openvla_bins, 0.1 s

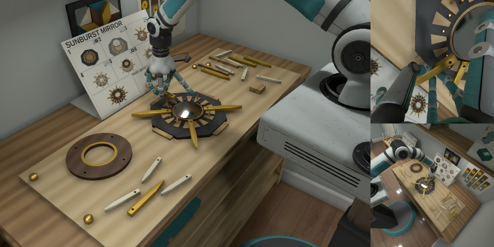R -86 -125 1238, -1 79 61, -61 48 -63, 20, tips 0 -15 148, 113 -37 129, 11 16 149, -11 16 148, -113 -37 129. Base. Camera 743, 1 -78 -62

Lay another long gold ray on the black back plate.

128 132 131 126 129 128 7 128 128 128 128 128 128 128 128 128 128 128 128 128 128 128 128 128 128
